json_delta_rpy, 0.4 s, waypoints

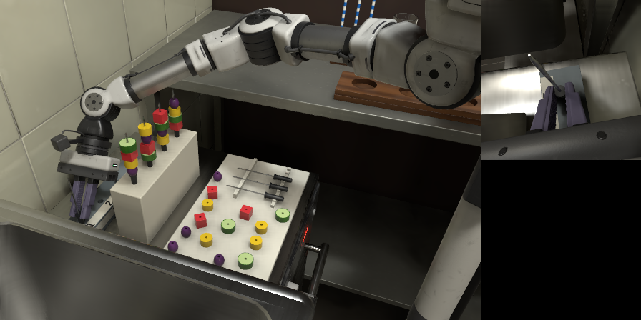R 731 388 59, -32 55 -77, 86 50 0, 13. Base. Camera 54 607 664, 57 -57 -59, -70 -71 1

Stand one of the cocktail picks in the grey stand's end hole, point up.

{"arm": {"position": {"x": -0.1, "y": 0.4, "z": -3.1}, "rotation": {"roll": 0.0, "pitch": -0.1, "yaw": 0.0}, "grip": 0.26}}
